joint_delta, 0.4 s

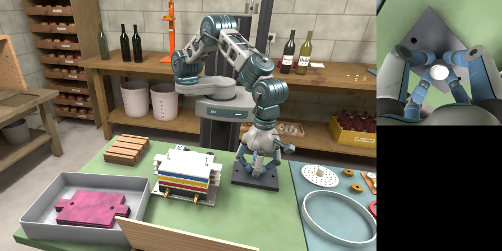R joints 63 -104 48 76 0 57 132, 498 164 36, 0 0 -100, -2 -100 0, 24, tips 0 -22 156, 22 0 157, 0 22 157, -22 0 157. Torso joints 545. Base. Camera 1117 77 510, -86 -19 -48, -22 98 1

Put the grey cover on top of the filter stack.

R495504474500500526500485t500519490i473500484m500474484r528500483 B500500500
